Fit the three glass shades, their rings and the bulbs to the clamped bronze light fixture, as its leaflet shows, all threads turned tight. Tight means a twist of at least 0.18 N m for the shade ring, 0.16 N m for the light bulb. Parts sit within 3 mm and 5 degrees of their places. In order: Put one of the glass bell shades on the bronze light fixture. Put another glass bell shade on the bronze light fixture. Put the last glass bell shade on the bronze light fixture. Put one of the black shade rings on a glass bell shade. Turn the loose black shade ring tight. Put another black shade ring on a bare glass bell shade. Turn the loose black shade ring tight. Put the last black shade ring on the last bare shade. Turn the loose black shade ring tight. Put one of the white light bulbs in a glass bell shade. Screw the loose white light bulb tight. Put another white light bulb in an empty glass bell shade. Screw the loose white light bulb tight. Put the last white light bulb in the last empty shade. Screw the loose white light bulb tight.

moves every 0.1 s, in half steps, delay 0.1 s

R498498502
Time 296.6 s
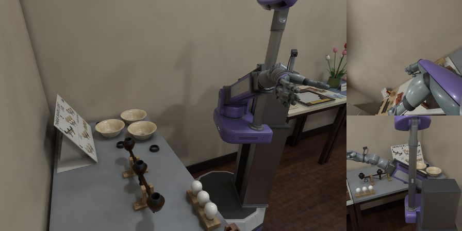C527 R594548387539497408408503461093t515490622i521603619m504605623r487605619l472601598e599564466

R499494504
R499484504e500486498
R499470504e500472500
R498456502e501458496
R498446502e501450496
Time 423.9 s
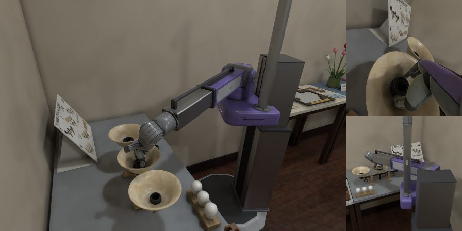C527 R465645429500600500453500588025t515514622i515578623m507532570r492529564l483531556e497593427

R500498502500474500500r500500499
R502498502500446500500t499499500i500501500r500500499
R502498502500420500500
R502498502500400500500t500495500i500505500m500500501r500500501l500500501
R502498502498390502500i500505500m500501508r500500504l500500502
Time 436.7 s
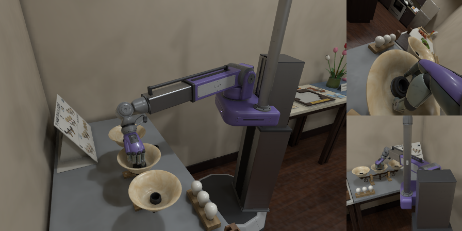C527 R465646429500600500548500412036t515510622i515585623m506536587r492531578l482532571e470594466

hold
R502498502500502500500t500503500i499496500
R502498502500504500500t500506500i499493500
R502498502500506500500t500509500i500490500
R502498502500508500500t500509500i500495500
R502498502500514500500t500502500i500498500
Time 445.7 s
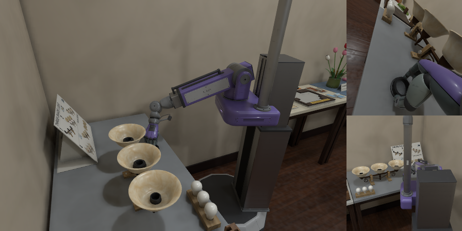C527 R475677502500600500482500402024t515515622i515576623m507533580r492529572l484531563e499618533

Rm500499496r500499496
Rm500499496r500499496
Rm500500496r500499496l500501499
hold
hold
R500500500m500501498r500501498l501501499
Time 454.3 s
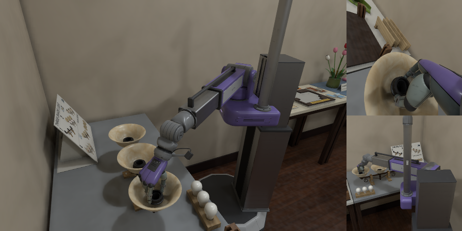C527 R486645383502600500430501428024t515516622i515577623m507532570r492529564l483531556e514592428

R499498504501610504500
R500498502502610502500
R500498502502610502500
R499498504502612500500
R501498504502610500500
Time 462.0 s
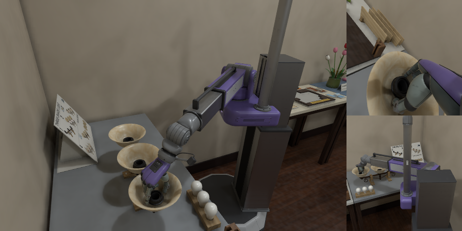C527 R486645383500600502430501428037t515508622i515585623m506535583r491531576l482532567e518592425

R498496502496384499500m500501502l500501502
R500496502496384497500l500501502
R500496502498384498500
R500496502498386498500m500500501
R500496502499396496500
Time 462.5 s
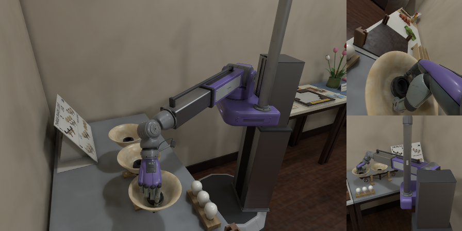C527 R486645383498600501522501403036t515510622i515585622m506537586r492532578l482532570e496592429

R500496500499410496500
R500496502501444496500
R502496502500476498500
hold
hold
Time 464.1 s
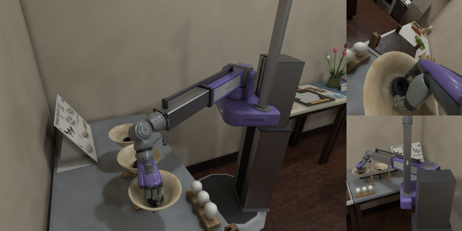C527 R486645383501600501529501404026t515515622i515577623m506534583r492531575l482531567e489592426

R501498504500614502500m500498496r500499496
R501500504500616502500i502478497m501499496r500499496l501499496
R502500502500616502500m501499496r500499496l500499496
R502498502499616504500t501517497m500499496r500499496
R502498502501616504500m500499496r500499496l500500497
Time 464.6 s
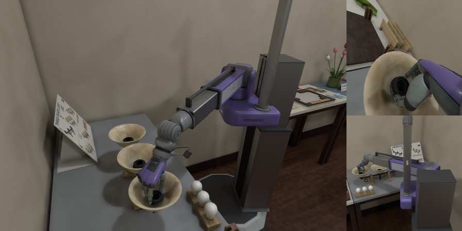C527 R486645383502600500435501424024t515515622i515577623m507532577r492529570l483530560e512592429

R502500502502614502500m500499496r500499496
R502500502502618502500
R502498502502616502500t502518496m500500497r500500497l501501499
R502498502502616500500
R502500500502614500500
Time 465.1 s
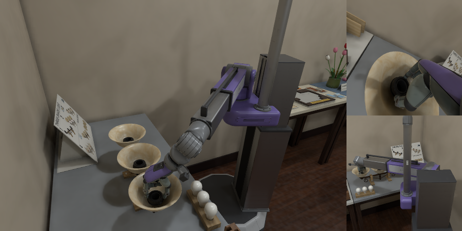C527 R486645384500600499401500512024t515515622i515577623m507531572r492528566l483531557e525593410

R502498500502604500500m500501498r500501497
R502498500502590498500
R500498500502556498500
R500498500
hold
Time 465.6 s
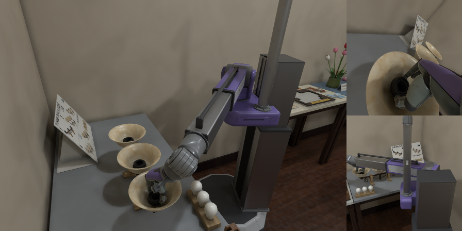C527 R486645384499600499433500574024t513515622i515577623m507532570r493529564l484531556e519593390

hold
R500498500500498498500t502509499i501489499r500500499
R502498500500494500500t499500500i499500500r500500501l500500501
R502498500500486500500t500499500i500501500r499500500l499500500
R502498502500472500500r500500499l500500499
R500498502500446500500t500499500i501500500r500500499l501500500
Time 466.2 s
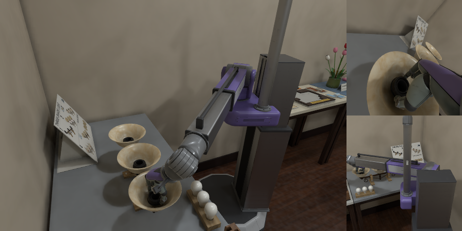C527 R486645384500600500430500571026t514514622i514579623m507532570r492529565l483531557e519593389

R500498502500422500500t500498500l501500500
R502498502500400500500t500494500i501504500m500500501r500500501l500500501
R502498502498390500500t500492499i500508499m500501508r499501507l500500506
R502498502498384500500t501495500i500506500m500501511r499501506l499500510
R502496502498384500500t501500500i500502500m499503513l500499508
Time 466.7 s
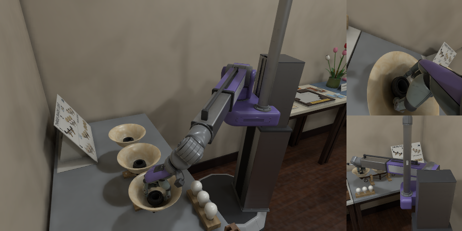C527 R486645383501600501401500511034t514508622i516583623m507532572r492529566l483531557e525593407

R499496504498382502500t501503500i500499500m499503509r500500505l499501505
R499496504496384499500m499503506r500500505l500502504
R499498504496384499500t500502500l500502504
R500496502496384499500m500501502r500501503
R500496502496384499500l500500502
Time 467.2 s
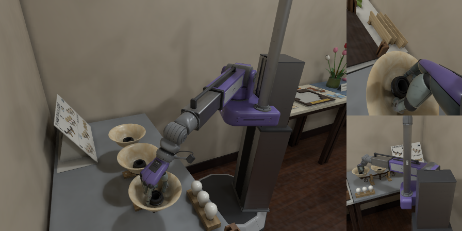C527 R486646384500600502438501422036t515509622i515585623m506536586r492530576l482532567e515593428

R500496500498384498500r499501501
R500496500498382498500r499501501l500500502
R500496500498384498500
R500496502499394496500
R500496502499410496500l500500501
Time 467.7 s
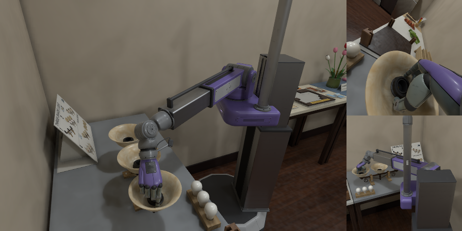C527 R486645383498600501532501405036t515510622i515585623m506536586r491531578l482532570e491593428

R499496504499444496500
R502496502500476498500
hold
hold
R500498502
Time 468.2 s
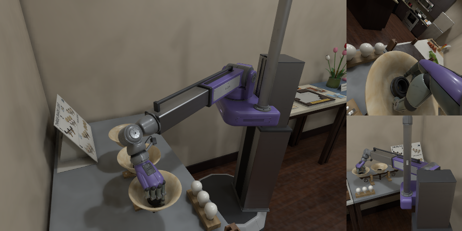C527 R486645383499600500568500427036t515510622i515585623m506536586r491532578l482532570e482593420

R500498502500502498500t500503500i499493500
R500498502500504500500t500506500i499491500
R502498502500506500500t500509500i500492500
R502498502500506500500t500509500i500498500
R502498502500510500500t500498500i500498500
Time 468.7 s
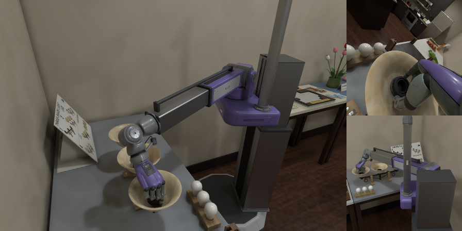C527 R486645383500600500567500425028t515514622i515580623m506536586r491532578l482532570e482593421

R502498502500518500500t502503499i501490500m500499499r500499498l501500499
R502498502500540500500t502510498i502482499m500498496r501499496l501499496
R500498502500568500500t502516497i502479498l502499496
R499498504500590502500i501481498m500498496r500499496l502499496
R499498504500606502500t502517497i502479497m500498496r500499496l502500496
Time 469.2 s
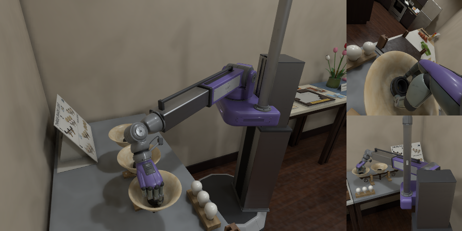C527 R486645383500600501544501410026t515515622i516578623m506535583r492531575l482531567e487593425

R499498504500612502500i502479497m501499496r500499496l501499496
R501498504500616502500m501499496r500499496l501499496
R501500504500614502500m500499496r500499496l500499496
R502498502500616502500m500499496r500499496
R502498502499616504500m500499496r500499496l500500498
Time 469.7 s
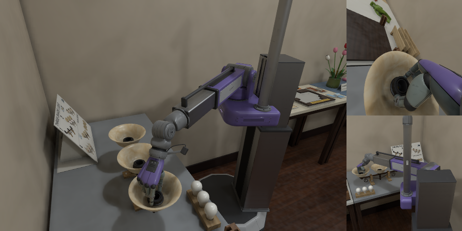C527 R486645383501600501452501412024t516516622i516578623m507533578r492529571l484530561e510593430

R502498502501616504500m500499496r500499496l500501498
R502498502502616502500
R502498502502616502500m500500497r500500497
R502498502502618502500
R502498502502616500500
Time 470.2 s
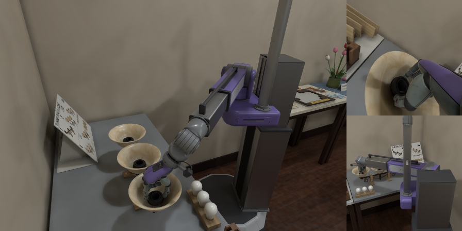C527 R486646384501600499400501492024t516515622i516577623m507531572r492528566l483531557e524593413

R500498502502612500500m500501498r500501497
R502498502502600500500
R502498502504572501500
R500498502502536498500
R500498502502512498500
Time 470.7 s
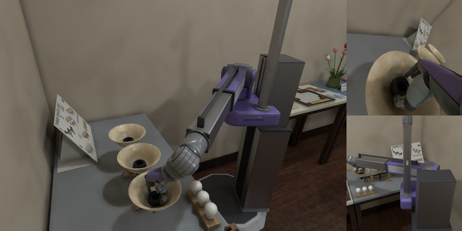C527 R486646384499600499429500571025t515515622i515577623m507533570r492529564l483531557e519593390

hold
hold
R502498500500498500500t501514498i501485499
R502498500500494500500t500505500i500495500r500500499
R500498502500486500500t500499500i501500500r500500501l501500500
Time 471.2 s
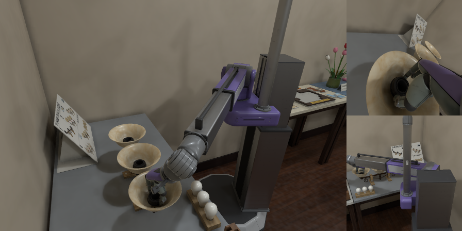C527 R486646384500600500433500574025t515515622i515577623m507533570r492529564l483531557e518593389

R500498502500472500500i501500500r499500500l500500499
R500498502500446500500t500499500i501500500r500500499l499500500
R502498502500422500500t500499500i500501500r500500499l500500501
R502498502498402500500t500497500i500503500l500500501
R502498502498390500500t499494500i499507500m500500505r500500503l501500504
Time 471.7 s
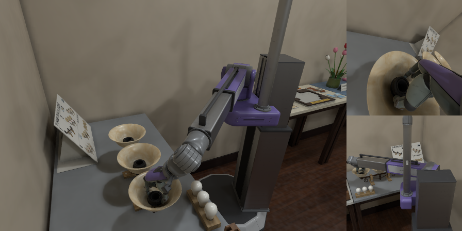C527 R486646384501600501412500547028t516513622i516579623m507533570r492529564l482531556e523593397

R502498502498382502500t499496500m500501511l500501505
R502498502498382502500t499499500i499503500m500501511r499501509l500500506
R500496502498382502500m499503510l500501509
R500496502496384499500t500502500m499503507r499501505l500500506
R500496502496384499500r500501503l500501504
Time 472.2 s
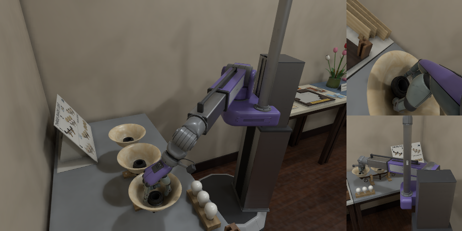C527 R486646383500600502412501452036t515509622i515586623m507534581r492529572l482531563e521593421

R500496502496384499500m500501503r500501503l500501502
R500496502496386499500r500501503l500501502
R500496502498384498500l500501502
R500496502498384498500l500500503
R500496500499384496500
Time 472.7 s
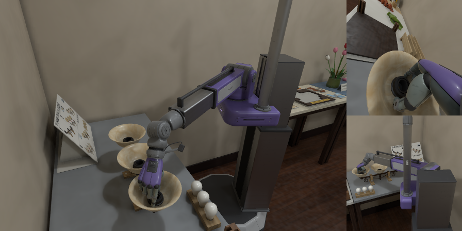C527 R486646384499600501492501400035t515510622i515585623m506536586r491531577l482532568e501593431

R500496502499394496500
R500496502499410496500
R500496502498444498500
R500496502500478498500
R502498502
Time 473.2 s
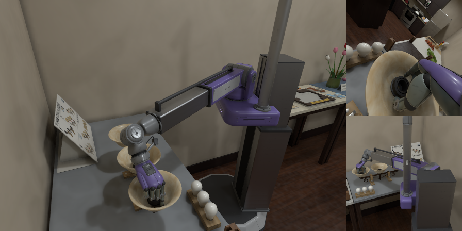C527 R486646383499600500566500425035t515510622i515585623m506536586r491531578l482532570e482593421

hold
hold
hold
R502496502500502500500t500501500i500498500
R502496502500504500500t500504500i500494500
R502498502500506500500t500507500i500491500
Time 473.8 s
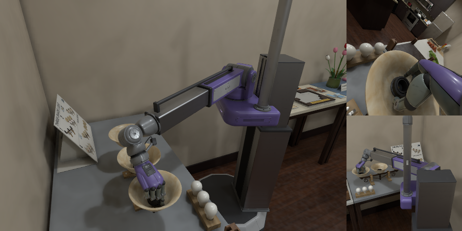C527 R486646383500600500568500426035t515510622i515585623m506536586r491531578l482532570e481593420

R500498502500508500500t500510500
R500498502500514500500i500498500
R502498502500526500500t501502499i501493500r500500499
R502498500498552500500t501508498i501485499m500499496r500499496l501500497
R502498500500580500500t502514497i502478498m500498496l502499496
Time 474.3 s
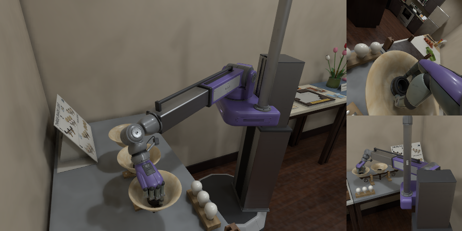C527 R486646384500600501559500419027t515515623i515580623m506536586r491531578l482532570e483593423

R500498502500600502500t502516497m500498496r500499496
R499498504500610502500t502519496i502479497m500498496r500499496l502499496
R501498504500616502500m500498496r500499496l501499496
R501498504500616502500m500499496r500499496l501499496
R502498502500616502500t501517497m501499496r500499496l501499496
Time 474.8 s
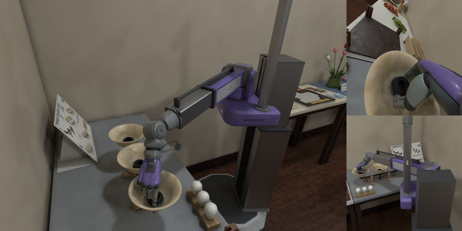C527 R486646383501600501480501402025t515516622i516578623m506533580r492530573l484531564e503593431

R502498502499614504500m501499496r500499496
R502498502501614504500m500499496r500499496l500500498
R502498502502616502500m500499496r500499496
R501498504502616502500
R501498504502616502500m500500497r500500496l500501499
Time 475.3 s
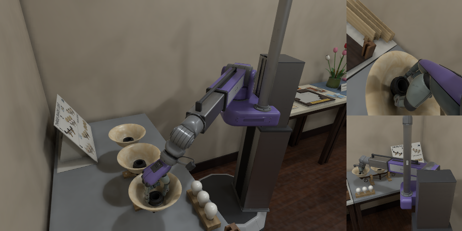C527 R486646383501600500407501463024t515515622i516578623m507532574r492528568l483530559e522593420

R502498502502616500500
R500498502502614500500
R502498502504606501500m500501498r500501497l501501499
R502498502504590501500
R502498502502554498500
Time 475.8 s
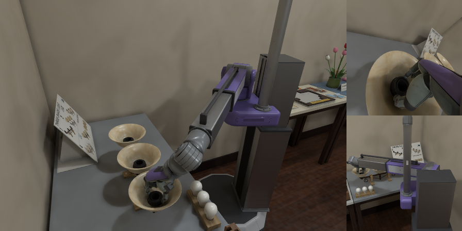C527 R486646384500600499417500556024t515515622i516577623m507532571r492528565l483531557e522593395

R502498502502522498500
hold
hold
R500498502500498500500t501514497i501484498
R500498502500494500500t500505500i500495500r500500499
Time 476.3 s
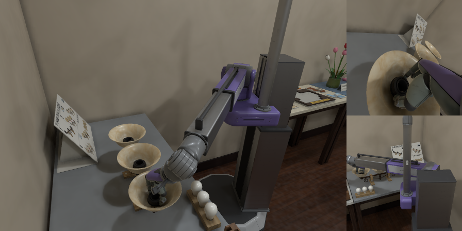C527 R486646384500600500433500574025t516515622i516577623m507532570r492529564l483531556e518594389

R502498502500486500500t500499500i500501500r500500501
R502498502500474500500r499500500
R500498502500448500500t500499500i501501500r500500499
R500498502500420500500r500500499
R502498502500400500500t499497500i500503500
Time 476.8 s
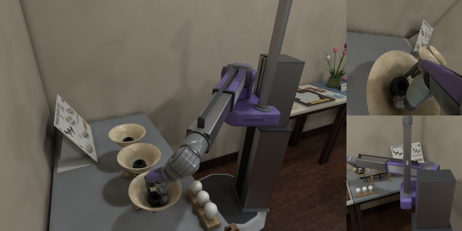C527 R486646384500600500420500560027t516513622i515579623m507532570r492529565l484531556e521594393

R502498502498390500500t500495500i500506500m500501505r500500503l500499504
R500498502498384500500t499496500m500502509r499501507l499500505
R500496502498384502500t500499500i500503500m500502509r499501505l499500509
R500496502496384501500i499500500m499503509r499500503l499500506
R502496502496384499500m499502507r500501503l500500506
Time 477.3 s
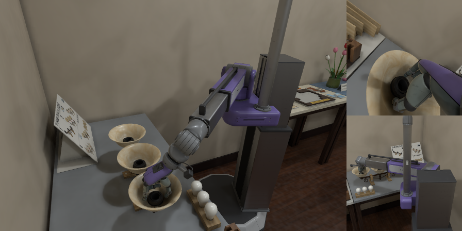C527 R486646384501600502404501470036t515509622i516586623m507534577r492529570l483531561e523593417

R500498502496382499500m500502507r500501503l500500505
R500498502496384499500r500501503
R500496502496384499500r500501503l500501502
R500496502498384498500r500501503l501501502
R500496500498382498500l501501502
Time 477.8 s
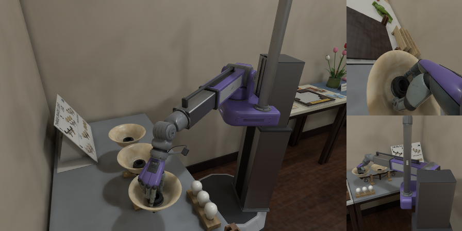C527 R486646384499600501473501404036t515509622i515585623m507536586r492531575l482531568e506593431

R500496500499386496500l500501502
R500496502499396496500l500501502
R500496502499410496500
R500496502498444498500
R500496502500476498500
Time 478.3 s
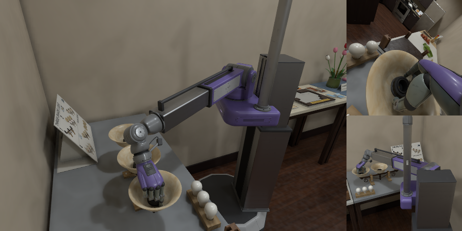C527 R486646383499600500560501420036t515510622i515585623m507536586r492532578l482532570e484593422

hold
R502498502500500498500
R502498500
hold
Rt499503500i500497500
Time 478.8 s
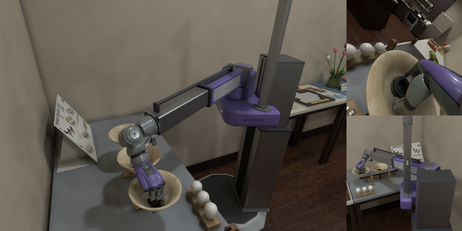C527 R486646383500600500568500427036t515510622i515585623m507536586r492532578l482532570e481594420

R502498502500504500500t499506500i500493500
R502498502500506500500t500510500i500490500
R502498502500506500500t500509500i500494500
R500496502500510500500t500498499
R500498502500518500500t501505499i501489500m500499498r500499497l501500498
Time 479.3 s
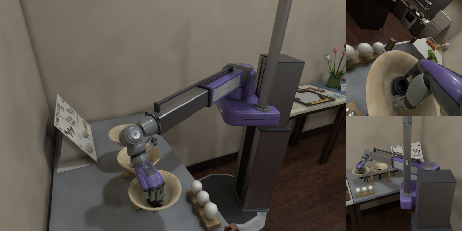C527 R486646383500600500565500424028t514515623i515580623m507537586r492532578l482532570e482594421

R500498502500540502500t502513497i502482498m500498496r500499496l501499496
R500498502500568502500t502516497i502480498m500498496l502499496
R501498504500592500500t501517497i502480498m500498496r500499496l502499496
R501498504500606500500m500498496r500499496l502500496
R501498504500612502500i501480497m500499496r500499496l501499496
